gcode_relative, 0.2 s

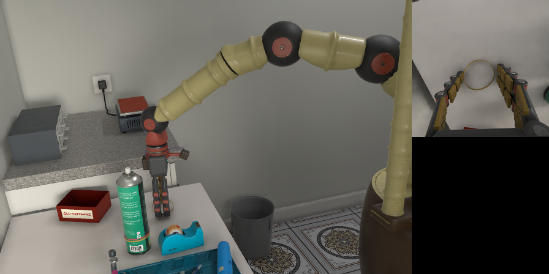R 398 675 772, 0 2 -100, -98 20 0, 72. Camera -675 798 1409, 90 -23 -37, -27 -96 -6

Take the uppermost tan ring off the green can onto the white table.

G91 G1 X0.0 Y0.0 Z0.0 A0.0 B0.0 C0.0 S85.1
